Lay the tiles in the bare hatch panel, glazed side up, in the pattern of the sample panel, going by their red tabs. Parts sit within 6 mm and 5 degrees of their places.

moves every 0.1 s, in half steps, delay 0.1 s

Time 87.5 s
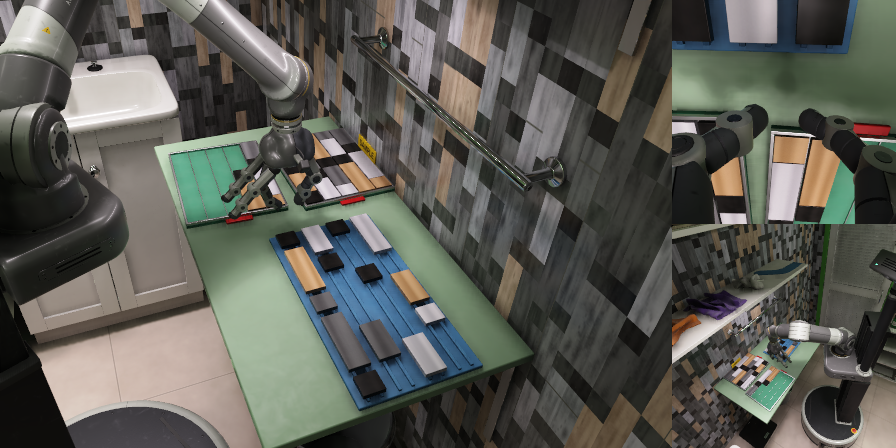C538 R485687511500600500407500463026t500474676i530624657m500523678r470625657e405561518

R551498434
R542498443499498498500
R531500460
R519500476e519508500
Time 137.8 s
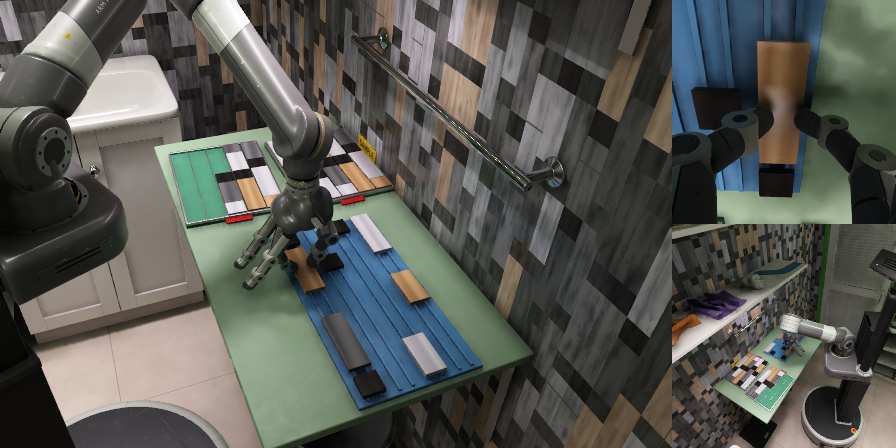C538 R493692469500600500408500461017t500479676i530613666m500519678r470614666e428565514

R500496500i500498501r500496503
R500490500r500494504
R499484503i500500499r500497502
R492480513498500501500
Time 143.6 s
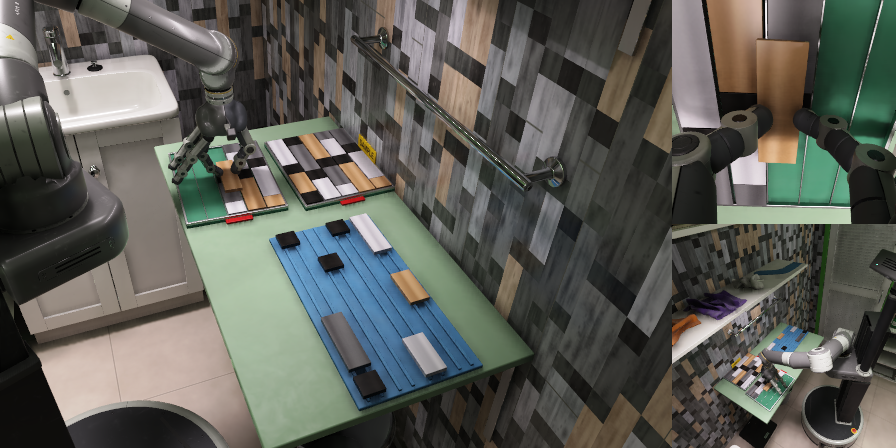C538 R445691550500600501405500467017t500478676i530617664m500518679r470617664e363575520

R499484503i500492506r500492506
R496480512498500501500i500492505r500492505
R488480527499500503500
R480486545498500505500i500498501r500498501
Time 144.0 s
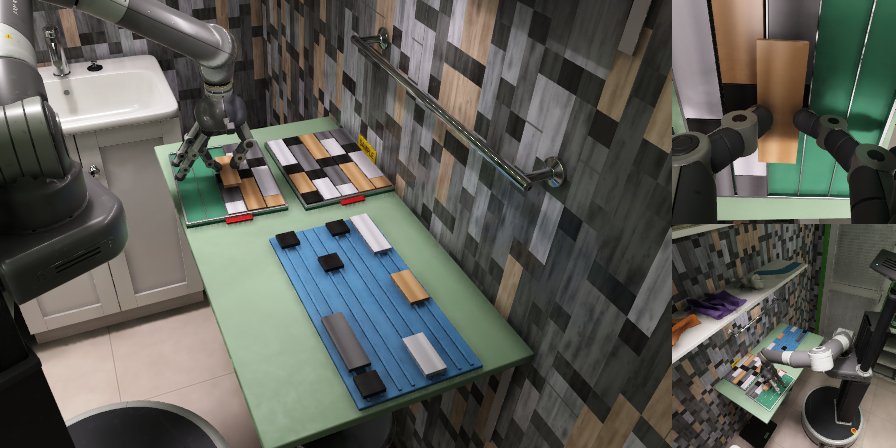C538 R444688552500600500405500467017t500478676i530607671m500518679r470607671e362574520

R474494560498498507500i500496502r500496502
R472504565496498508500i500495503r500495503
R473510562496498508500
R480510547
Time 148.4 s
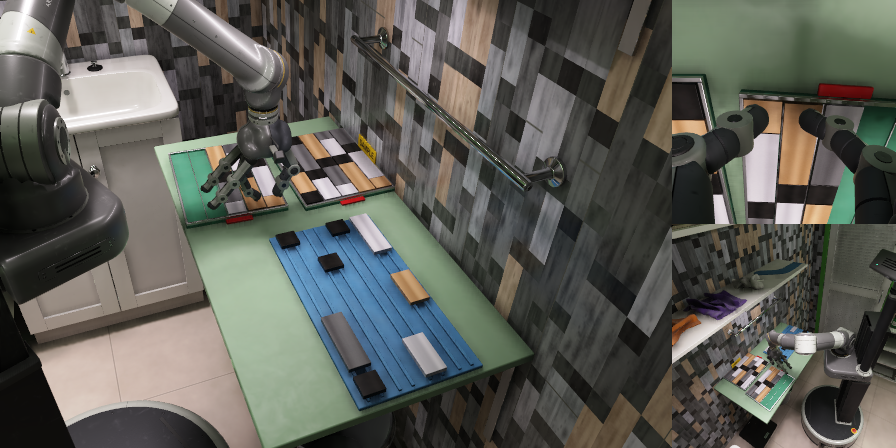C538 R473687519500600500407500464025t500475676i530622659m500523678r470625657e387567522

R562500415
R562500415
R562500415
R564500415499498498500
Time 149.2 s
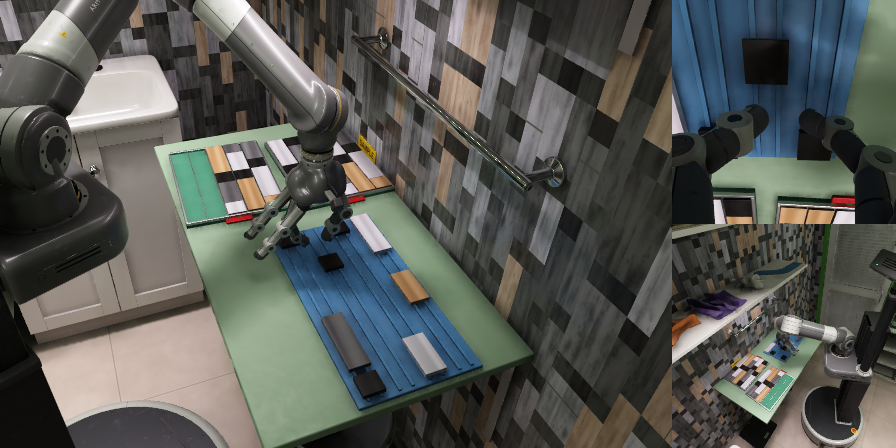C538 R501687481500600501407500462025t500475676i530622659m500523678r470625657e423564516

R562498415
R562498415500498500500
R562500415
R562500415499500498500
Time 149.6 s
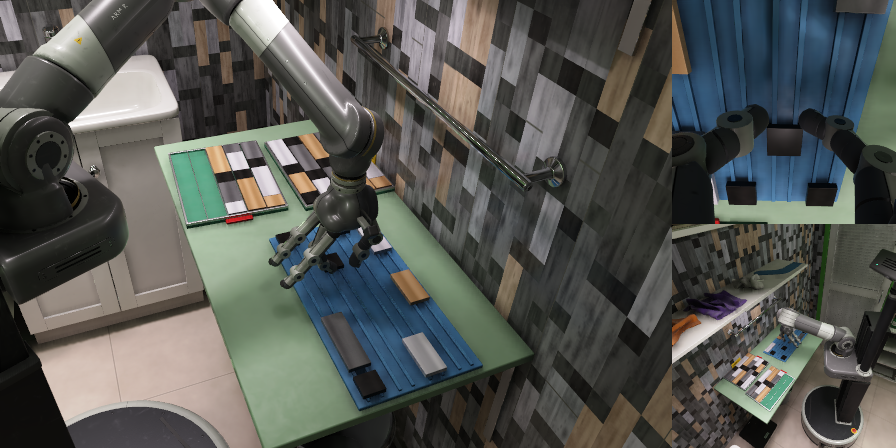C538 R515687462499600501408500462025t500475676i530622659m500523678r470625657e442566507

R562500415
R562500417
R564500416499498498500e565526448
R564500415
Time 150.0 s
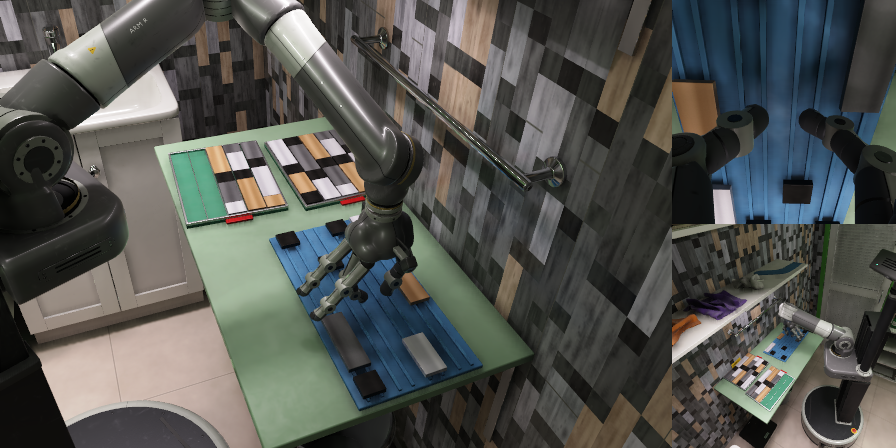C538 R529687443499600500408500461025t500475676i530622659m500523678r470625657e458569496

R562498415
R557498421
R551500432
R537500447
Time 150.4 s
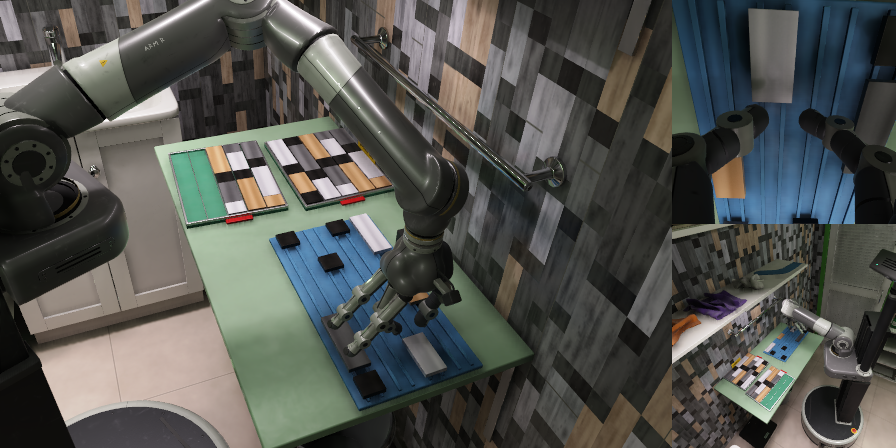C538 R542687425500600500408500461025t500475676i530622659m500523678r470625657e471575482

R524500466
R515498482
R506500492500500500500
hold
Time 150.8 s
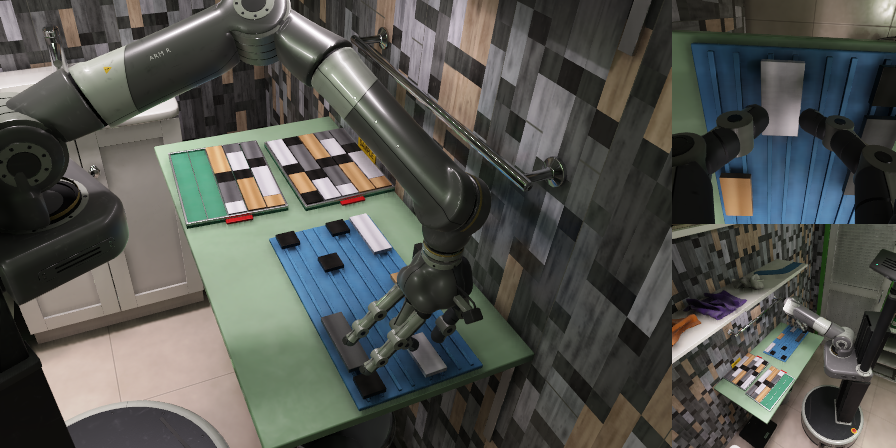C538 R547687418500600500408500461025t500475676i530622659m500523678r470625657e477578475

R498500501
hold
hold
R500514500
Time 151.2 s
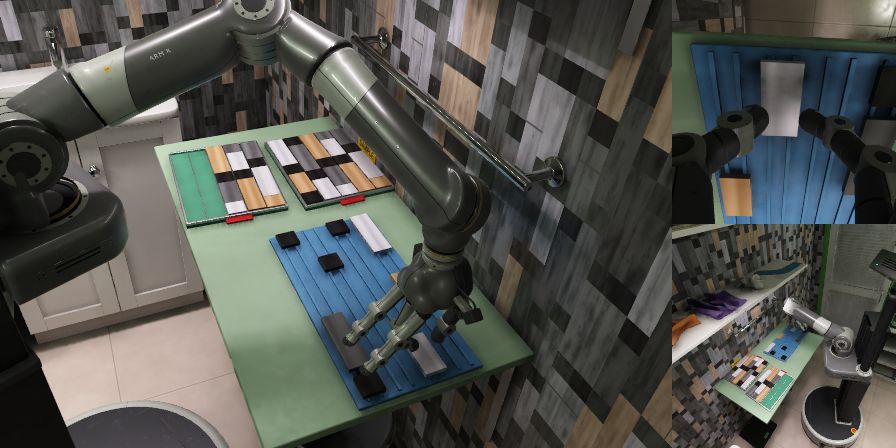C538 R547687418500600500408500461025t500475676i530622659m500523678r470625657e477578475

R498526501499498498500
R498526501
R500516500t500504500i500502498m500496500
R500508500t500505500m500495500
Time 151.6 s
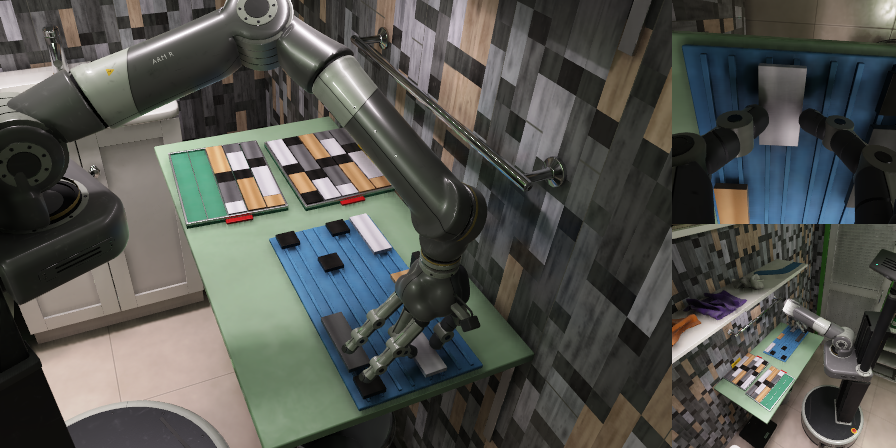C538 R547692418500600500408500460025t500475676i530622659m500523678r470625657e477580475

R500504500t500505500
Rt500505500i500503497m500495500
Rt500505500m500495500
Rt500501500m500499500
Rt500505498i500503498m500493497r500498502
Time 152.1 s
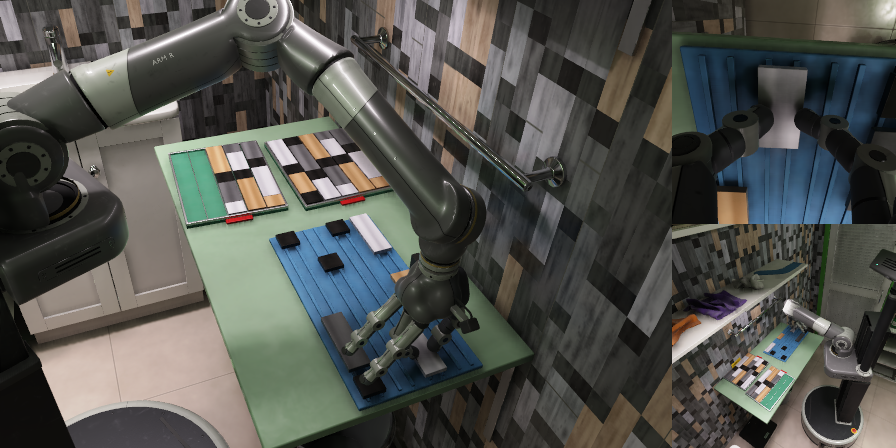C538 R547692418501600500408501460017t500479677i530621660m500519679r470625657e478581475

Rt500509496i500499501m500486494r500493506
Rt500512495i500494504m500482492
Ri500492506r500492506
R500500500i500492506r500492506
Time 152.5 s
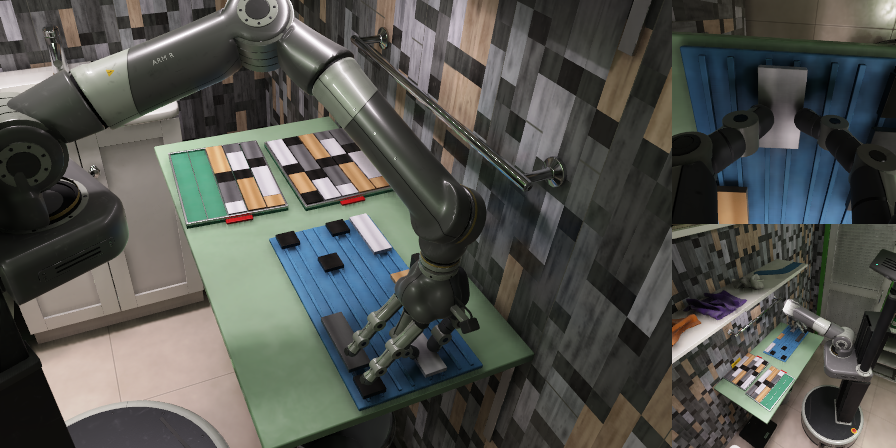C538 R547692418501600500408501460017t500479676i530618663m500519678r470619662e478581475

R500498500i500492505r500492506
R500490500i500492505r500492505
R499484503i500492505r500492505
R489480510i500492505r500492505
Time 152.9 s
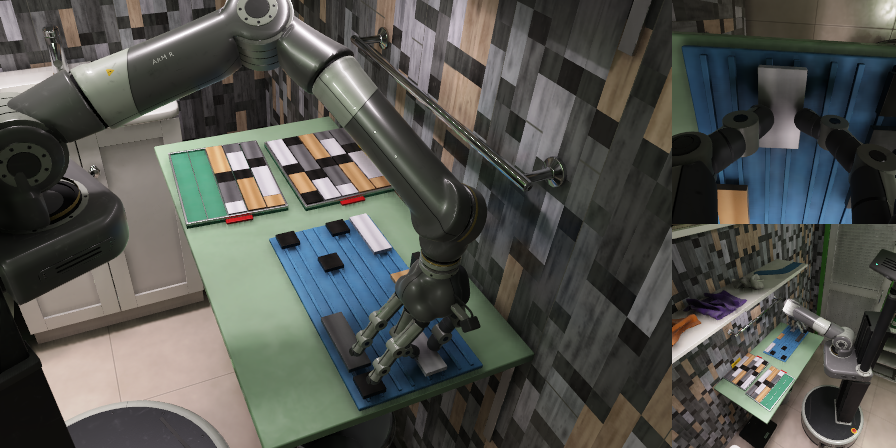C538 R547691418501600500408501460017t500479676i530608669m500519678r470610668e477580475

R477480520i500492505r500492505
R462484536499500503500i500492504r500492505
R449490549499502503500i500494503r500493504
R439494563e451476559
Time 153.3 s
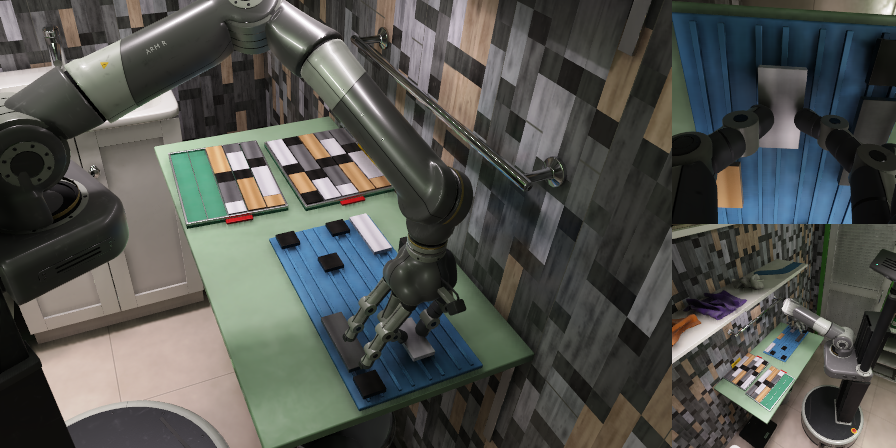C538 R541687424500600500408500460017t500479676i530599674m500519678r470601674e473576479

R429498571i500496502e444478564
R425498572499500503500
R427498572499502504500
R429500571499502504500
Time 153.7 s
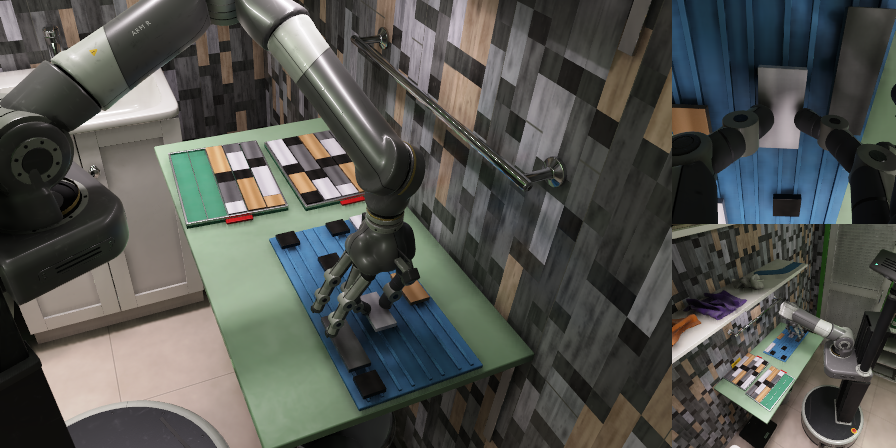C538 R525687440500600499408499461017t500479676i530595676m500519678r470598676e461570493

R427502572
R427500572499500503500
R427500572499502504500
R429500571
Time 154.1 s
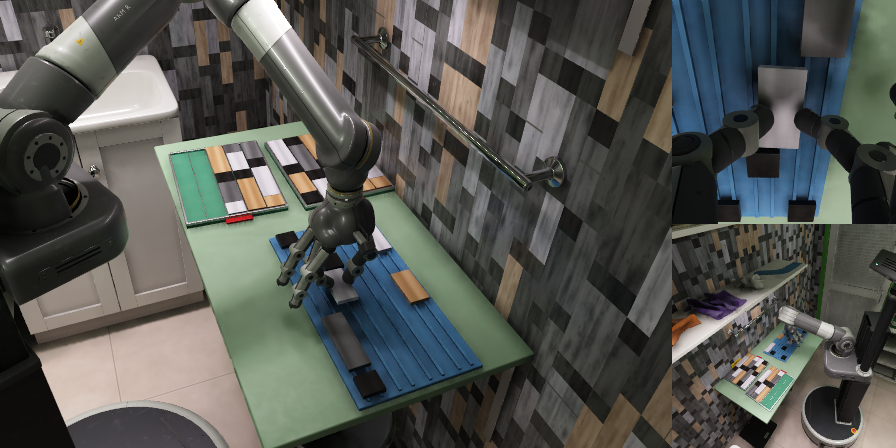C538 R509687456498600499408498462017t500479676i530595677m500519678r470598676e445565504

R427500572
R425500572499500503500
R427498572
R429500571499502504500
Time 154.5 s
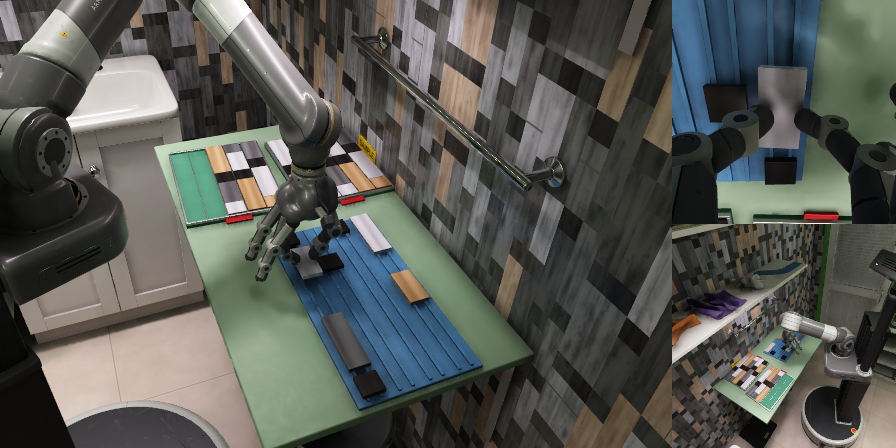C538 R493687472497600498407496463017t500479676i530595677m500519678r470598676e427562513

R429500569
R427500572
R427500572501500502500
R427500572
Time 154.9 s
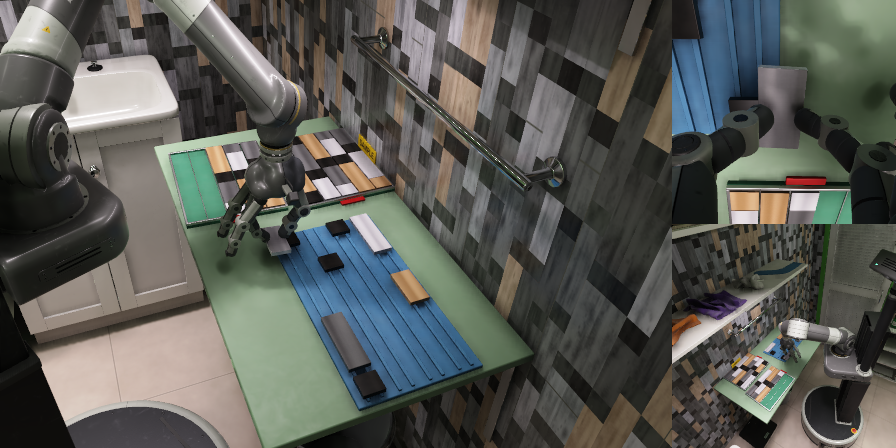C538 R476687488496600498407495464017t500479676i530595677m500519678r470598676e407560517

R429500571499502504500
R427500572
R427500572
R427500570501502502500
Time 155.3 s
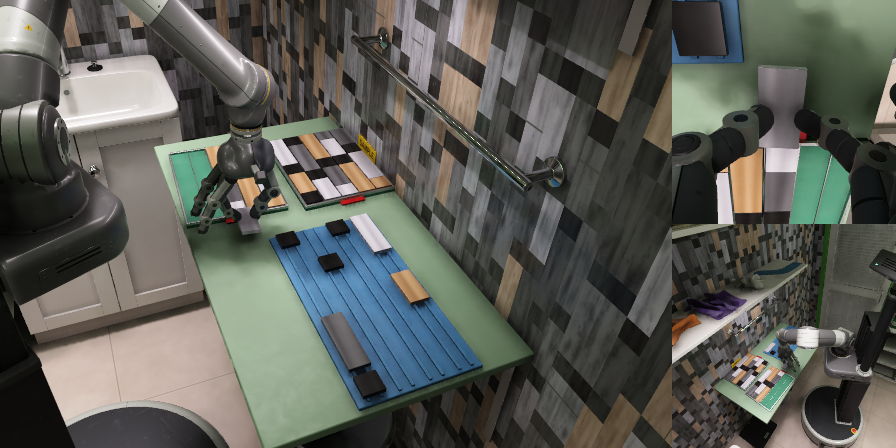C538 R460687504494600497407493465017t500479676i530595677m500519678r470598676e388560518

R431502568
R439506563499500503500
R448508552
R462506536501500502500
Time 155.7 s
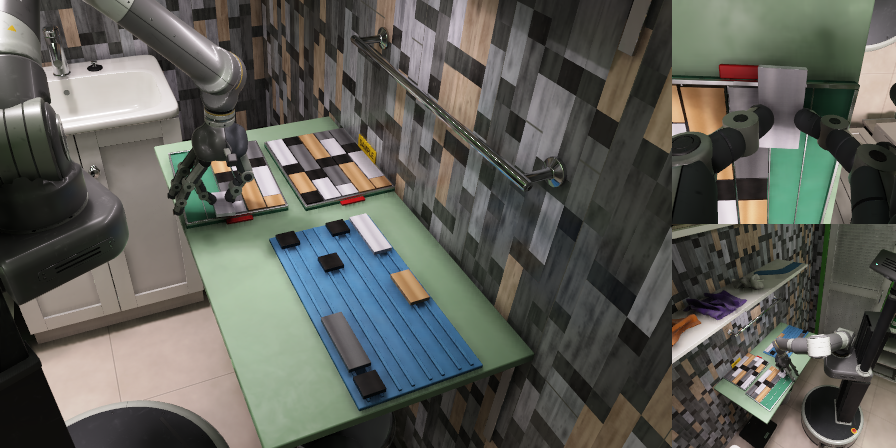C538 R445688518493600496406492466017t500479676i530595677m500519678r470598676e371562516

R476504523
R489502512
hold
hold
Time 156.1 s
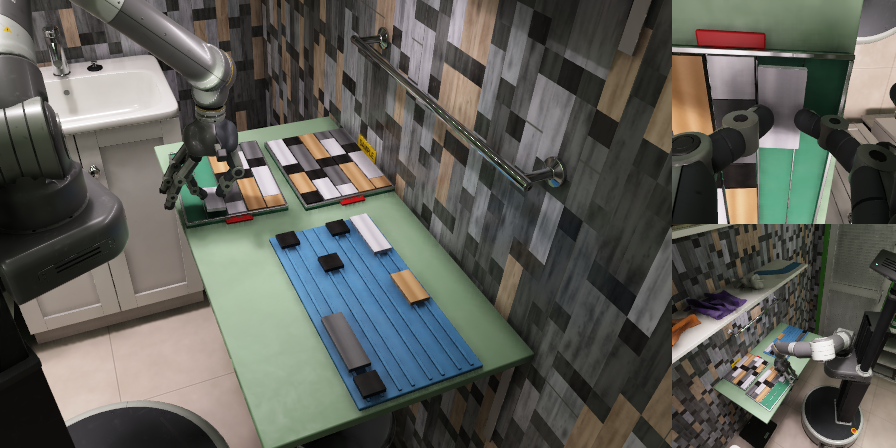C538 R441689523493600497406492466017t500479676i530595677m500519678r470598676e366563515

hold
R501510496501500502500
R502520493e508516512
R504518494501502502500
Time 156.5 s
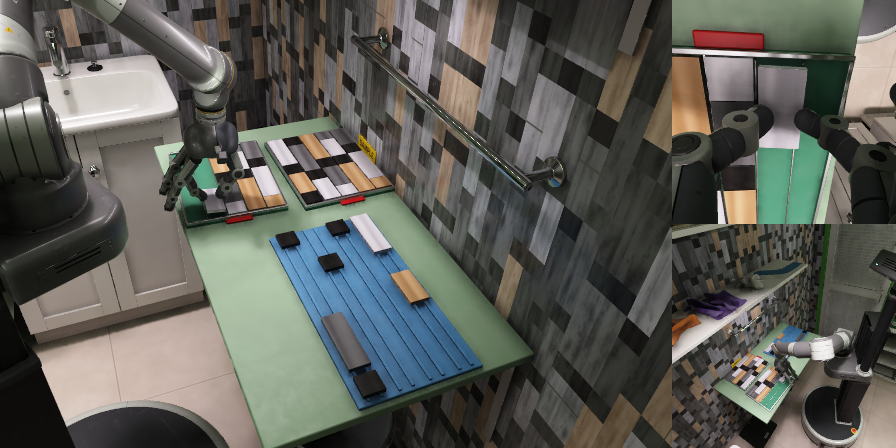C538 R441690522492600497407491466017t500479676i530595677m500519678r470598676e367563516

R501512497
R501506497500500500500
R503504497
R501502497503500490500
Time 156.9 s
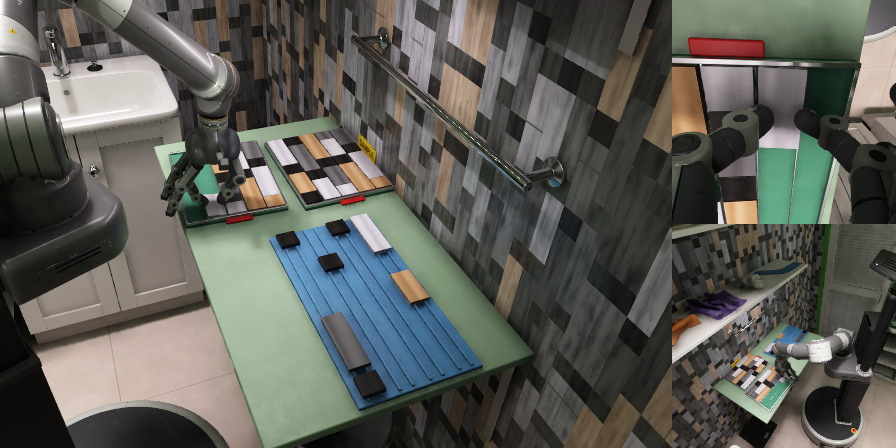C538 R441693522491600497406491466017t500479676i530595677m500519678r470598676e368566518

R499504496506500485500
R497504497504500488500t500508497i500508496m500486495r500507496
R499502498t500501499i500517491m500496498r500519488
R499500498499500498500t500496500i500527482m500503500r500520487
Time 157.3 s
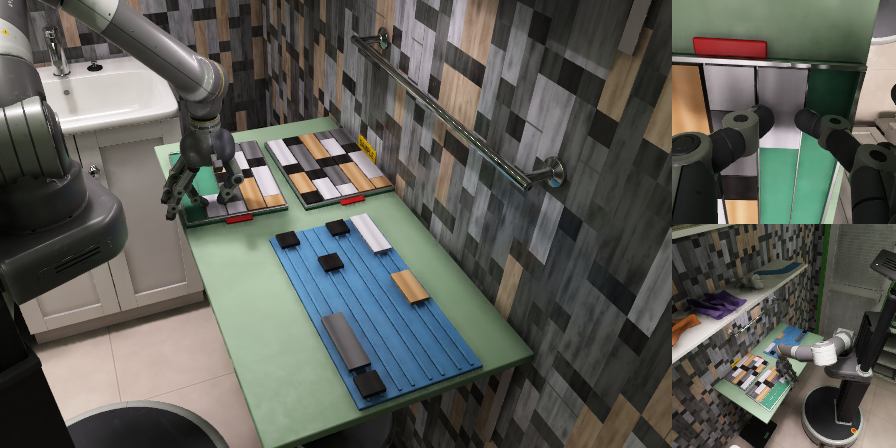C538 R441693522499600500406499466017t500479676i530598675m500520678r470600674e362567516

Rt500495500i500522485m500504500r500516489
Rt500495500i500513490r500513490
Ri500507494
hold
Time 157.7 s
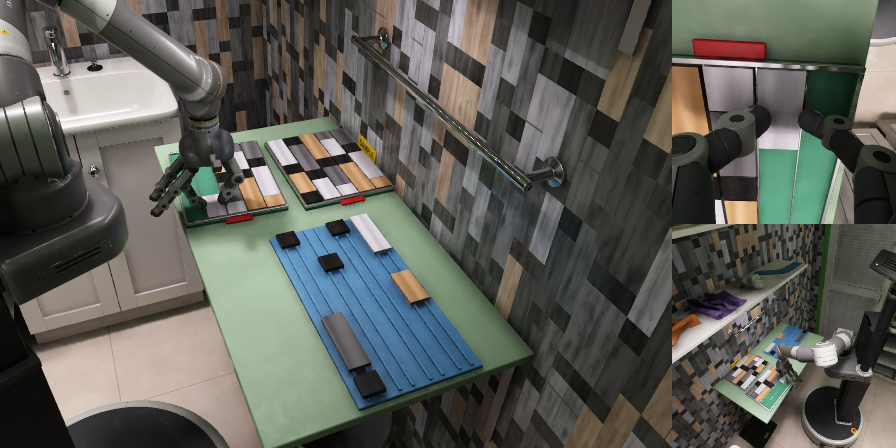C538 R441693521499600500406499466023t500477675i530623659m500523678r470622660e361567516

R503494501t500496501i500504497
R504484499
R510476492i500503497
R522474484t500501500i500501499
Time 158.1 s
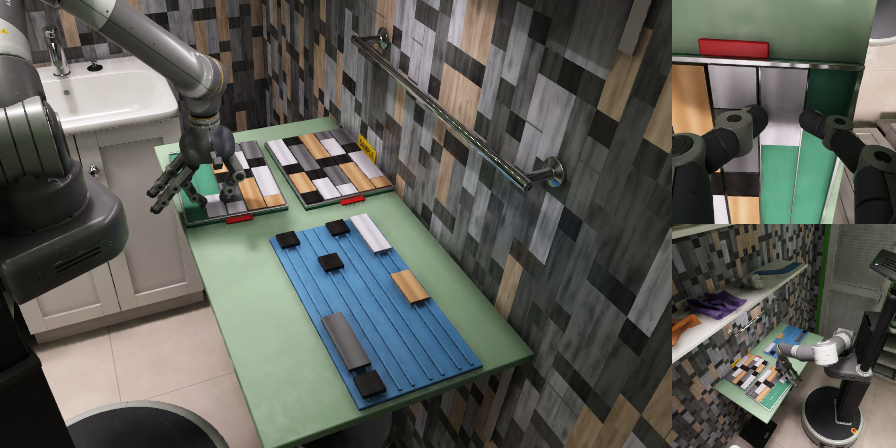C538 R442691521499600500406500466026t500474676i530624657m500523678r470625657e361566515

R540480474500498500500
R553486463
R565492454500498500500
R572498450500496500500
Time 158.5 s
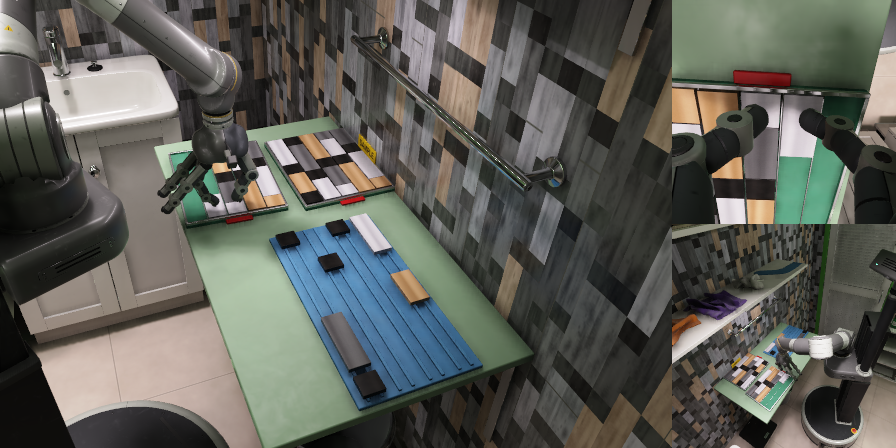C538 R451687514499600500406500465026t500474676i530625657m500523678r470625657e368562516

R575500449500496500500
R577500448
R575500449500498500500
R573500449500496500500
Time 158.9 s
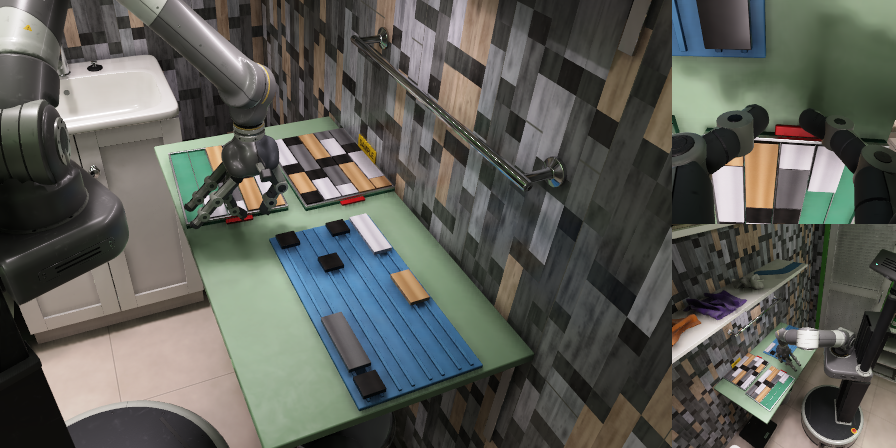C538 R468687503499600500407499462025t500475676i530625657m500523678r470625657e387561519

R567500454
R555500462499498498500
R538500474
R524498483
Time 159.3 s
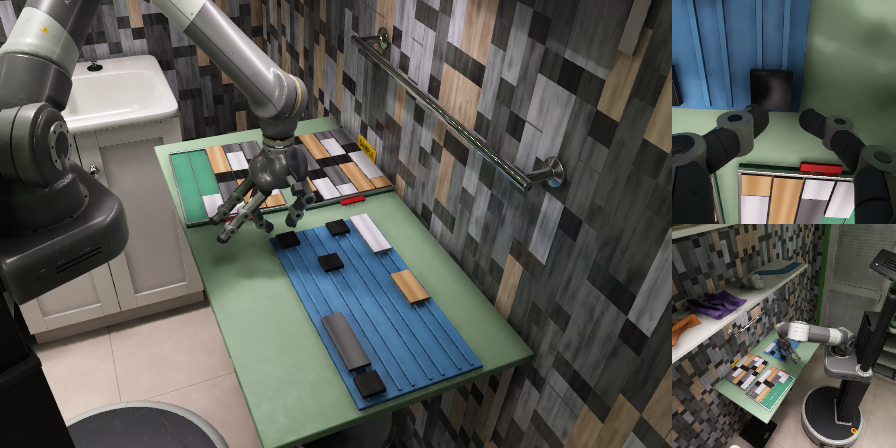C538 R482687493499600500408499460025t500475676i530625657m500523678r470625657e404562519

R512500492
hold
hold
hold
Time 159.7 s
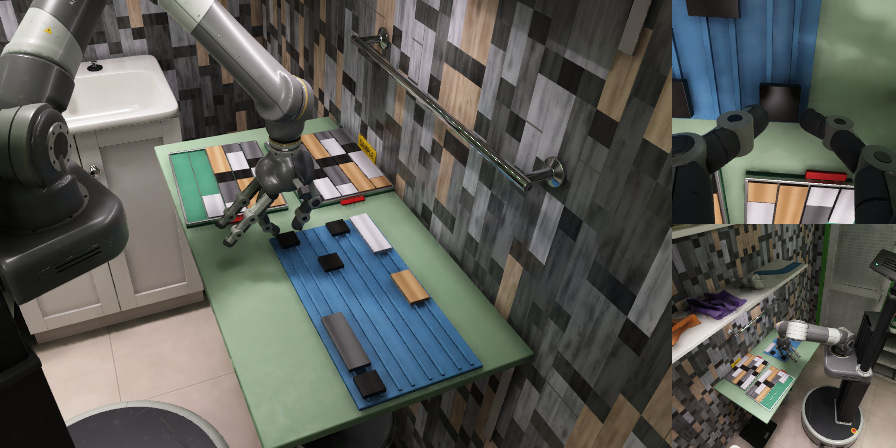C538 R484687492499600500408499460025t500475676i530625657m500523678r470625657e408562518

R499512503
R499524503501498497500
R501524502
R500516500t500504500m500495500
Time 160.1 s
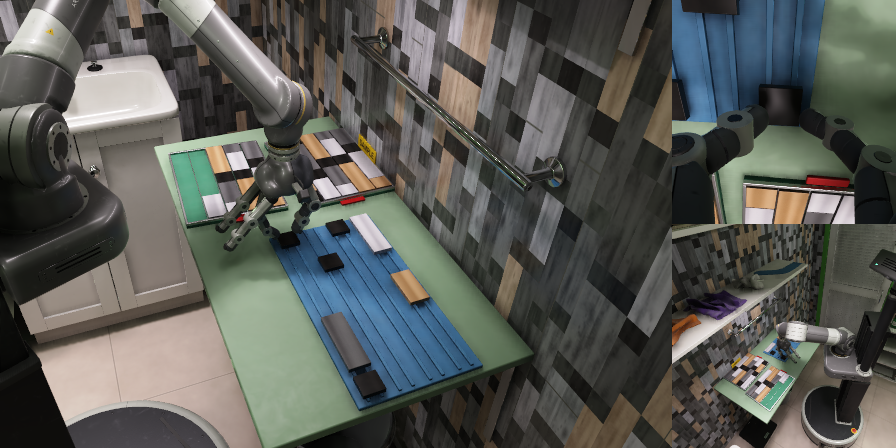C538 R484690492500600501409500460025t500475676i530625657m500523678r470625657e408563519

R500510500t500505500m500494500
R500504500t500505500
Rt500505500m500494500
Rt500501500m500494500
Rm500493499
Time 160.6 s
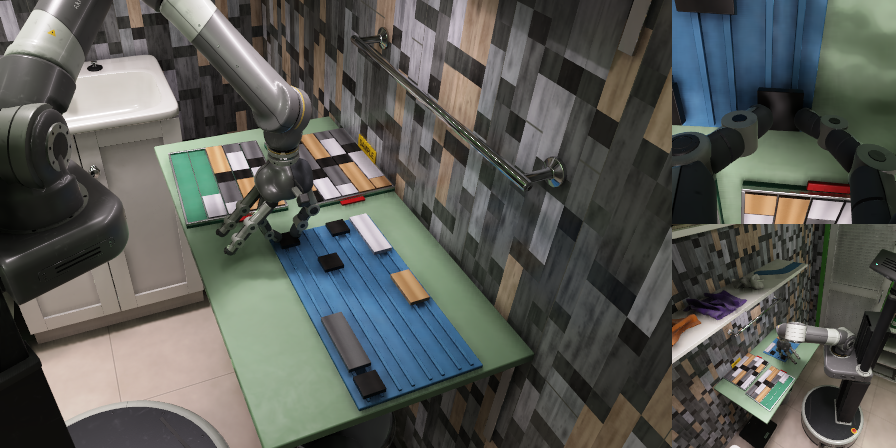C538 R484692492501600501409501460017t500478676i530625657m500519679r470625657e409565520

Rt500504499m500495498
Rt500509497i500495504m500489495r500497503
Rt500513495i500493506m500483492r500493506
Rt500514495i500493506m500481492r500491508
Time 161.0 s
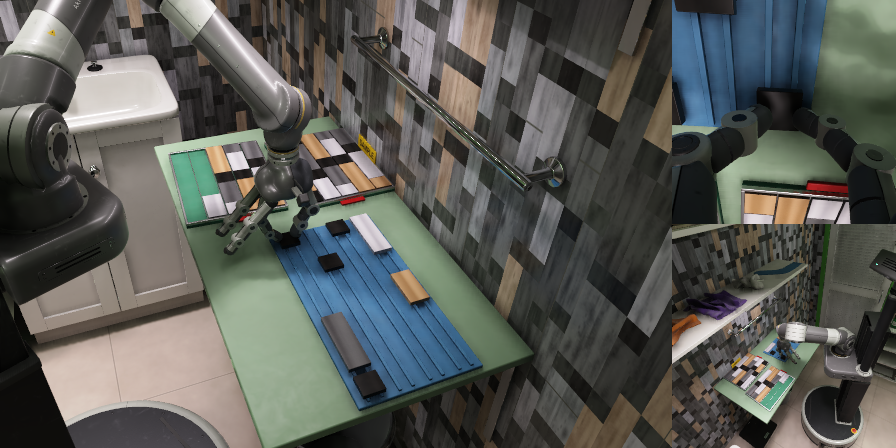C538 R484692492500600501409501460017t500478677i530624657m500518679r470625657e409565520

R500500500i500492506r500492507
R500498500i500492506r500492506
R500490500i500492506r500492506
R498484501i500492505r500494504
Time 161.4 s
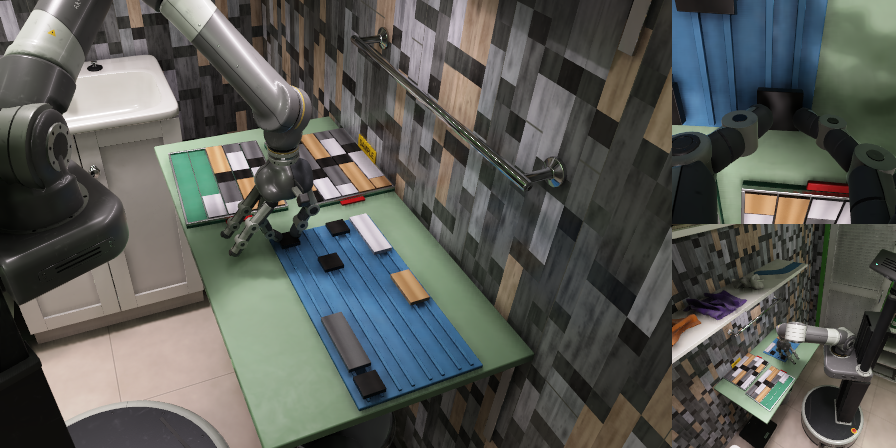C538 R484692492500600501409501460016t500478677i530615665m500518679r470615666e408565520

R490482508i500492505r500494504
R479482520499500503500i500492505r500497502
R463484534499502503500i500492505r500496502
R451490547499502503500i500492504
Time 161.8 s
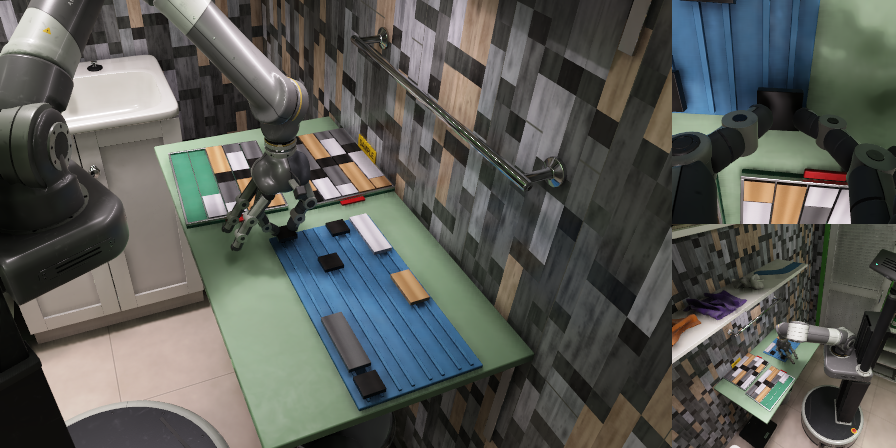C538 R481688495500600500409500460016t500478677i530606671m500518679r470608670e405562519

R439496555499502503500
R433498563497504503500r500496502
R430500567i500496501r500495503
R430500567499502504500
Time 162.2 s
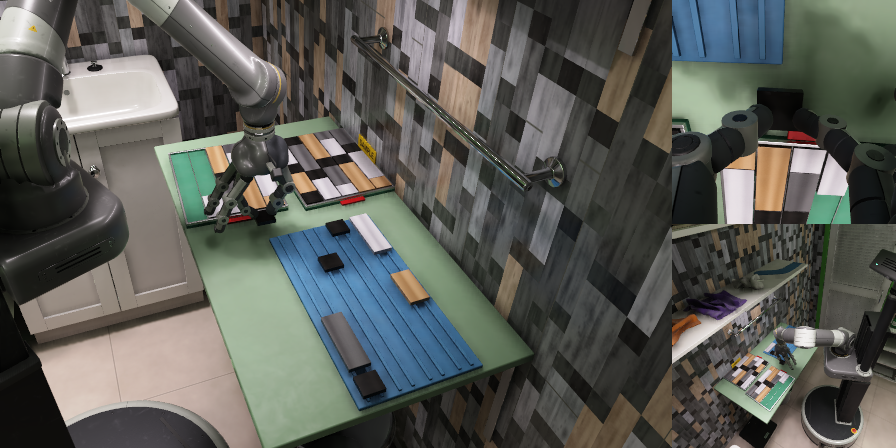C538 R468687506498600499408498462016t500478677i530597675m500518679r470604672e389562519

R429500565500502506500e433510496
R429500565499502504500e434512493
R429502565499502504500
R431504564499504504500
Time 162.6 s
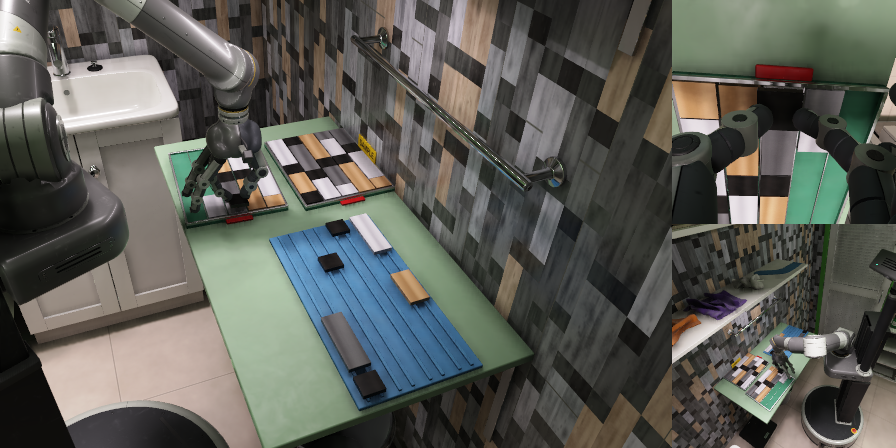C538 R453687521495600498407495464016t500478677i530594676m500518679r470600675e373564518

R439506557
R449506549499502503500
R463506534
R477504520501500502500
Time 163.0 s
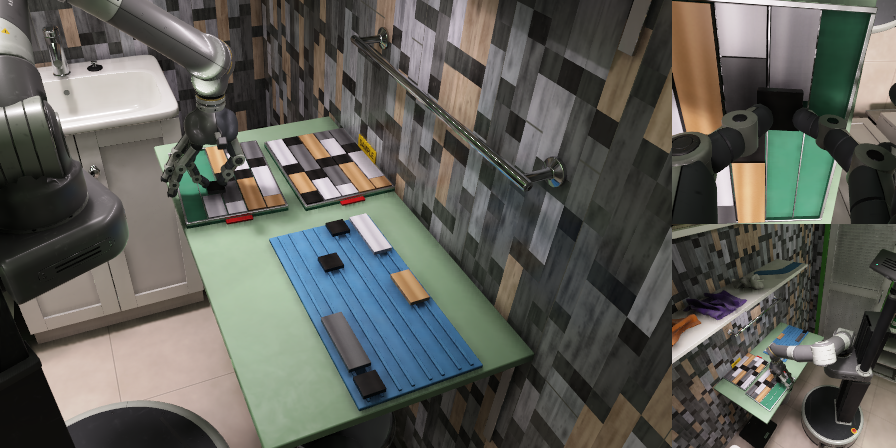C538 R439688534493600497406493466016t500478677i530594676m500518679r470600675e362567516

R488502508
R496500501501500502500
R500500500
hold
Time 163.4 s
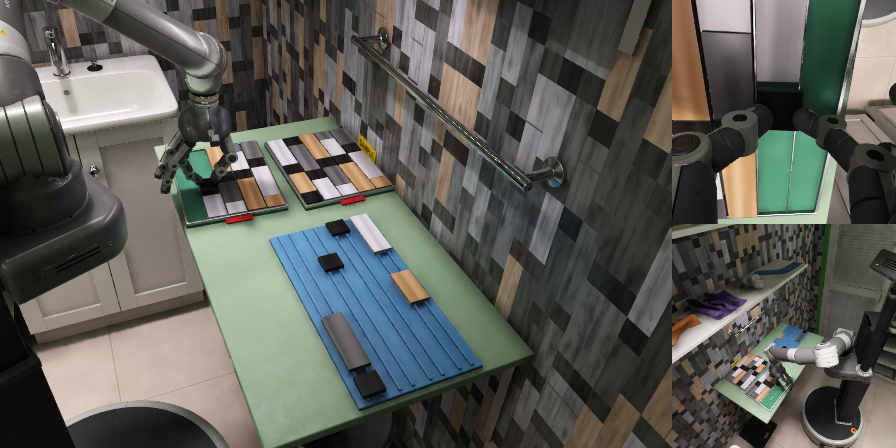C538 R435689537493600497406492466016t500478677i530594676m500518679r470600675e360568516

R502502499
R500510500501500502500
R501520502
R502520499
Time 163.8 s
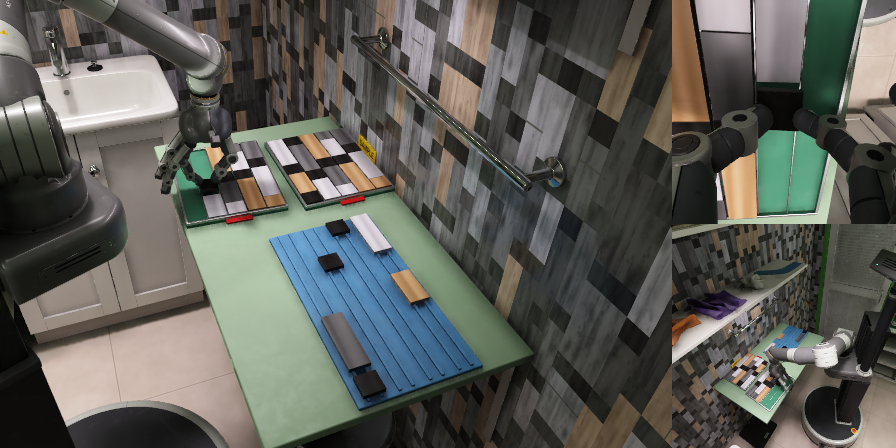C538 R435690537492600497406491466016t500478677i530594676m500518679r470600675e361568516

R501514497
R503506497
R504502499501500497500
R501504497504500492500
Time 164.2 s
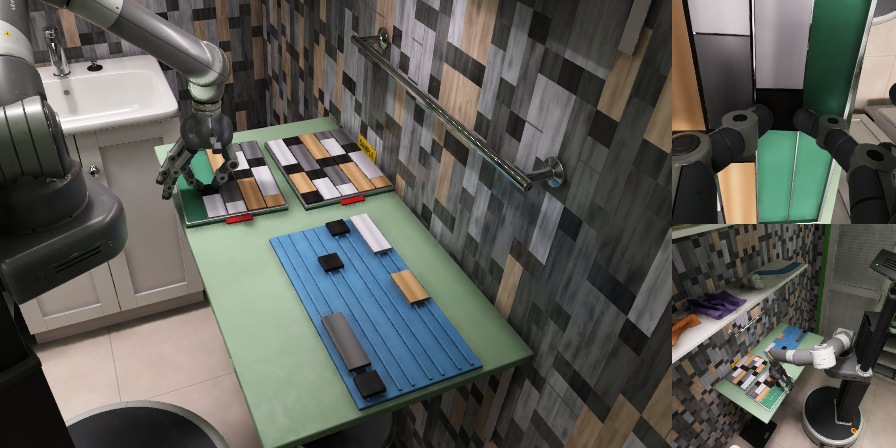C538 R436693537491600497406491466016t500478676i530594676m500518679r470599675e362570518

R497504497504500486500i500501500r500500499
R495504498502500489500t500509496i500508497m500485493r500507496
R497504499502500493500t500501498i500520489m500496497r500514491
Rt500497500i500523487m500503499r500516490
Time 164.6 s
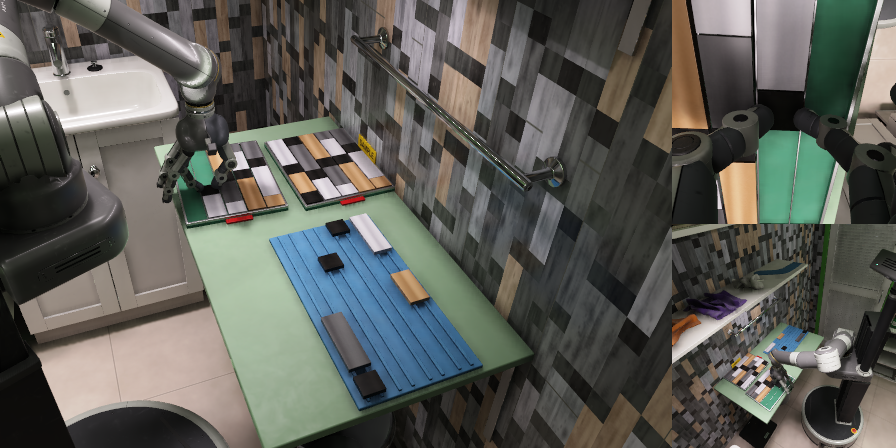C538 R435693537499600500406499466016t500479676i530596675m500519679r470600674e356571516

Rt500496500i500519487m500504500r500516489
Rt500495500i500514489m500505500r500514489
Rr500510492
Rt500495501m500502500
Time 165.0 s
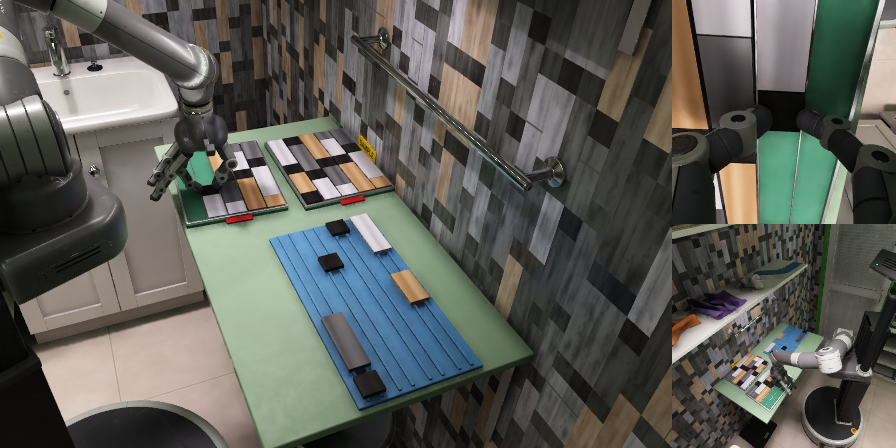C538 R435694536500600500406500466021t500477675i530619661m500522678r470620661e355571515

Rr500504496
R502492499m500499500r500502498
R504484499t500495501
R509478489t500496501r500503497
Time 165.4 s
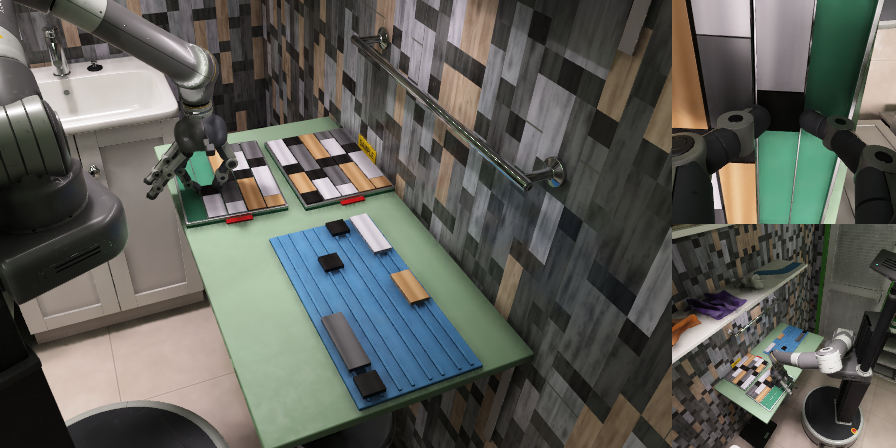C538 R435693536500600500406500466025t500475676i530624657m500524678r470623659e355571515

R517474475t500501500r500503497
R530478458
R541484441
R549492428500498500500
